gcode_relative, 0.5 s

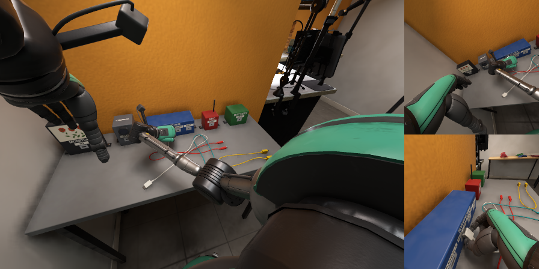R 627 -283 48, 58 -24 -78, -38 -92 -1, 7, tips 16 32 124, 16 62 125, 7 45 63, -10 43 56, -22 42 51. L 363 -32 362, 0 0 -100, -100 0 0, 96, tips 15 12 123, 21 -106 124, 4 -106 125, -13 -107 122, -28 -104 102. Base. Head -39 39. Camera 88 -54 549, 57 -49 -66, -63 -78 3

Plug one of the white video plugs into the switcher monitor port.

T1 G91 G1 X0.0 Y0.0 Z0.0 A0.0 B0.0 C0.0 S0.0
